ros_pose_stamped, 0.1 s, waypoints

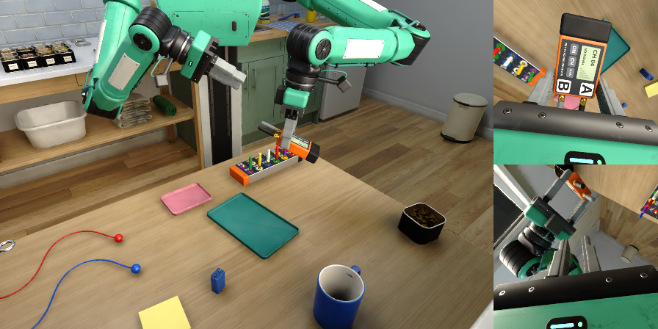R 515 96 1133, 2 86 -50, -57 -40 -72, 19. L 560 213 1014, 5 -14 -99, 96 -25 9, 59. Camera 1234 121 1372, -84 0 -54, -1 100 1
right_pose: {position: {x: 0.5154, y: 0.0957, z: 1.1332}, orientation: {x: -0.826, y: 0.263, z: 0.142, w: 0.478}}
right_gripper: {position: 0.0185}
left_pose: {position: {x: 0.5601, y: 0.2129, z: 1.0137}, orientation: {x: 0.790, y: 0.608, z: -0.021, w: 0.072}}
left_gripper: {position: 0.0593}

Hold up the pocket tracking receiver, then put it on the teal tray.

right_pose: {position: {x: 0.5156, y: 0.0814, z: 1.1418}, orientation: {x: -0.828, y: 0.256, z: 0.139, w: 0.478}}
left_pose: {position: {x: 0.6014, y: 0.1375, z: 0.9549}, orientation: {x: 0.905, y: 0.415, z: 0.096, w: -0.014}}
left_gripper: {position: 0.0494}
